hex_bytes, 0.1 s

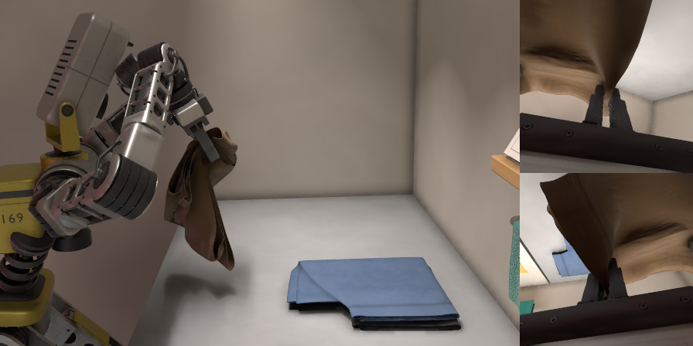R -106 270 1241, 41 89 20, -28 -9 96, 8. L -136 270 1378, 66 75 2, -14 10 98, 10. Base. Camera 1350, -1 24 97, 100 4 0

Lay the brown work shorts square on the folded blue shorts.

800800800800800800F5A800800800800800800F34800800800
